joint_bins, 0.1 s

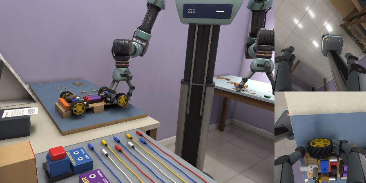R joints -4 21 102 21 -98 44, 397 -339 80, -1 0 -100, 77 -64 0, 58, tips 0 -37 145, 12 38 146, -12 38 146. L joints -28 8 137 7 -109 96, 257 253 147, 0 0 -100, 0 -100 0, 126, tips 0 75 145, 12 -74 147, -12 -74 147. Torso joints 934. Base. Camera 1294 -22 379, -93 -25 -27, -27 96 4

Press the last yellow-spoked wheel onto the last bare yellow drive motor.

128 128 127 128 129 128 87 128 128 128 128 128 128 128 128 128 128 128 128 128 128 128 255 128 128 128 128 128 128 128 128 128 128 128 128 128
